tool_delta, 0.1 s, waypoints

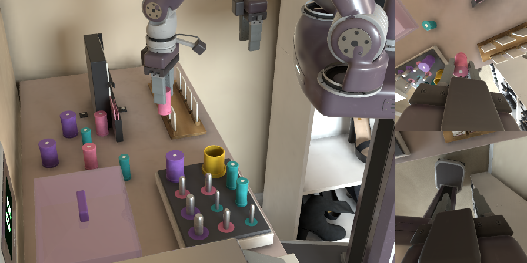R 135 595 1312, 1 100 0, -28 0 96, 56. L -81 657 1141, 0 100 0, 35 0 94, 33. Base. Camera 1616, 0 56 83, 100 0 0

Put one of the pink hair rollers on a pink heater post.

R500500500499500500500 L426437493501499479490 B501500500
